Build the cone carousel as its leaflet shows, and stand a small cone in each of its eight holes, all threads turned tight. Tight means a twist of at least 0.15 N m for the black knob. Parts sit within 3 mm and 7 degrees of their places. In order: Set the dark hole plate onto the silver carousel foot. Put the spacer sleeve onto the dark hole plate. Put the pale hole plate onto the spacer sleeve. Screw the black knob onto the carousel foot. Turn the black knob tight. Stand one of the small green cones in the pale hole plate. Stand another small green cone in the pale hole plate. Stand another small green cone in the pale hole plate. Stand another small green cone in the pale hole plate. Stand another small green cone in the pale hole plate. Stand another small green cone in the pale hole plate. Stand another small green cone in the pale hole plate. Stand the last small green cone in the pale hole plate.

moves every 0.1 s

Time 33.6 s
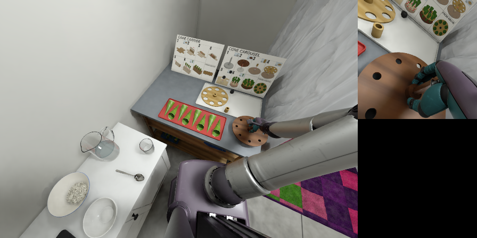C558 R622674337499600501541499591025t517526624i524567625m505565625r490543556l478542551e595545272 E508558

R499502499500502500500
R499501499500506500500
R499501499500509500500
R499500499500511500500
R499500499500510500500t500517495i499491497m500492497
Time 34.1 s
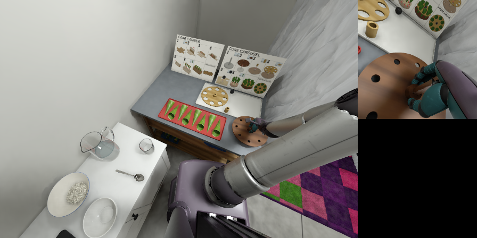C558 R622675337499600501548499588025t515526624i524566625m506566625r490543556l478542551e591544277 E508558

Rt501500500i499500500m500499500
Rt501498500i500502500m500502500
Rt501496500i500504500m500504500
R500499499t501492500i500509500m500509500r500499502l500499501
Rt500493500m500508500r500496503l500500503
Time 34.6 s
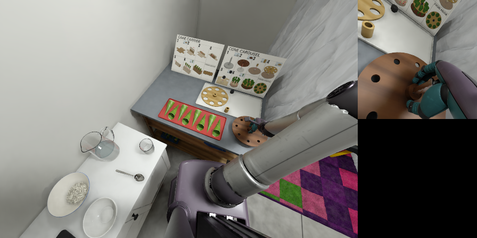C558 R622675337499600501553499585039t516519624i524574625m506573625r490542557l478541552e588544281 E508558

Rt499497500i500504500m501505500r500499505l501498505
Rr500499503l500499503
Rt499501500i500499500r500501505l501498504
hold
Rt500505500i500495500m500495500r500499505l501499504
